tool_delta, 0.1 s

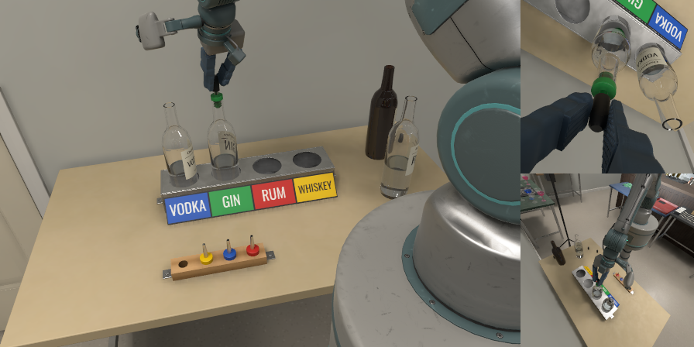R -132 396 882, -19 92 34, -89 -2 -46, 17. Base. Camera 717, -3 60 80, 100 5 0

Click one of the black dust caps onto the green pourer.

R500500500500500500494 B500500500
